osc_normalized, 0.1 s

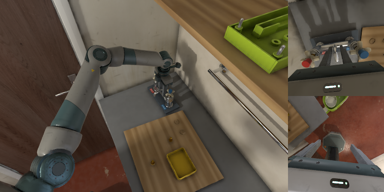R 362 3 328, 0 0 -100, 0 -100 0, 128. L 242 882 77, 0 0 -100, 73 -69 0, 34. Camera 430 202 956, -26 55 -79, 93 36 -5

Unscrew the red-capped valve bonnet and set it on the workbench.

[0.001, -0.001, 0.000, 0.000, 0.000, -0.001, -1.00, 0.003, 0.004, 0.049, 0.000, 0.000, -0.001, 0.47]
